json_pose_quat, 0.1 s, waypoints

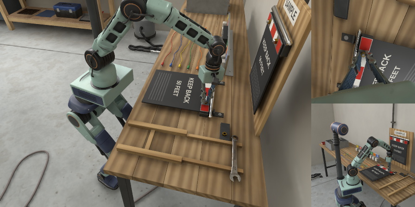R 542 120 54, 0 -1 -100, -75 -66 0, 16. Base. Camera 696 -689 750, -35 65 -67, 89 46 -1
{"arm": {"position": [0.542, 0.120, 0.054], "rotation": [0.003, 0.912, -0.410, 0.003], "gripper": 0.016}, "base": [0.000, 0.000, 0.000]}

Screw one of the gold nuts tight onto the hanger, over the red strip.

{"arm": {"position": [0.543, 0.120, 0.054], "rotation": [0.006, 0.786, -0.618, 0.005], "gripper": 0.009}, "base": [0.000, 0.000, 0.001]}
